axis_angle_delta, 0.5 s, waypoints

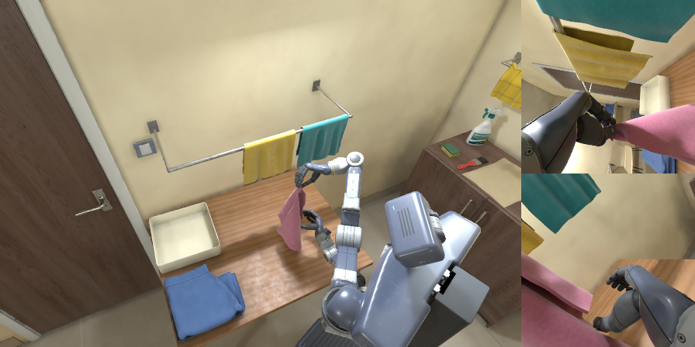R 507 -141 946, 96 24 -17, 25 -97 0, 67, tips 15 5 125, 21 88 125, 4 88 125, -13 89 122, -28 90 109. L 515 -102 1207, 9 75 -66, -90 -21 -37, 1, tips 16 -37 125, 22 -52 126, 4 -53 126, -12 -47 122, -28 -49 109. Base. Camera 9 609 2159, 50 -48 -72, -69 -72 0

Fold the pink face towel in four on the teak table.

right position: -0.2 0.3 2.1; rotation: 0.05 0.75 -0.67 0.8; gripper: 6.7; thumb: 0.0 0.0 0.0; index: 0.0 0.0 0.0; ring: 0.0 0.0 0.0; little: 0.0 0.0 0.0
left position: 0.0 0.0 0.0; gripper: 0.0; thumb: 0.5 -3.9 -2.1; index: -0.3 2.4 -1.2; middle: 0.0 1.1 -0.6; ring: 0.0 0.0 0.0; little: 0.0 0.0 0.0
base: 0.0 0.0 0.0
